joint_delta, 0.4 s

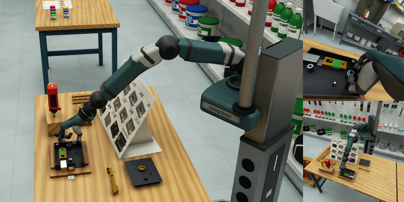R joints -52 71 63 5 24, 493 608 36, -13 23 -96, 83 55 2, 15, tips 17 26 107, 17 69 108, 6 43 74. Torso joints 695. Base. Camera -754 1470 1080, 59 -65 -48, -73 -69 3

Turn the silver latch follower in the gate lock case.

R487517438569180499t500499500i500499500m500500500
